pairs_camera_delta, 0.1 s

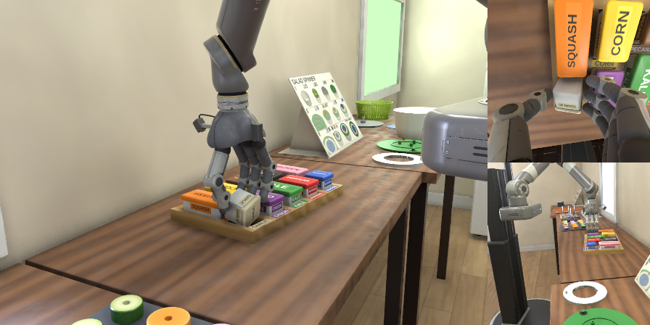R -11 66 923, 5 96 28, 64 -24 72, 57, tips 0 -41 176, 30 40 178, 0 39 178, -30 40 178. Base. Camera 1220, -2 -97 -24

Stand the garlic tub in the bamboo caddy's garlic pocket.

position x=+0 y=-3 z=-1 grip=+1 thumb thumb_x=+0 thumb_y=+1 thumb_z=+0 index index_x=+0 index_y=+0 index_z=+0 middle middle_x=+0 middle_y=+0 middle_z=+0 ring ring_x=+0 ring_y=+0 ring_z=+0 | base forward=+0 left=+0 turn_left=+0.0
